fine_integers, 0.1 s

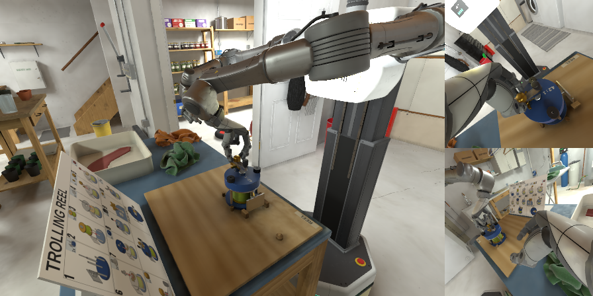R 537 -301 212, -41 71 -57, 87 50 0, 21, tips 14 25 134, 17 77 135, 7 47 80, -11 44 71. L 544 12 167, 0 1 -100, 100 4 0, 26, tips 15 -30 134, 26 -72 135, 6 -72 135, -10 -44 65. Base. Camera 852 558 498, -39 -82 -43, -89 44 -4
53729,-30078,21240,-11222,-19400,-5832,2090,1428,2453,13417,1663,7661,13531,663,4664,8013,-1077,4389,7126,54394,1181,16729,-21754,-22591,-117,2579,1517,-2992,13410,2559,-7174,13495,649,-7209,13496,-1047,-4366,6506,0,0,0

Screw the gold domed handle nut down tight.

53700,-30050,21265,-11221,-19401,-5833,2074,1442,2440,13418,1610,7678,13522,657,4681,8042,-1079,4403,7095,54286,1274,16737,-16194,-26894,8,2595,1574,-3084,13410,2558,-7143,13495,647,-7180,13497,-1047,-4365,6963,3,0,-1
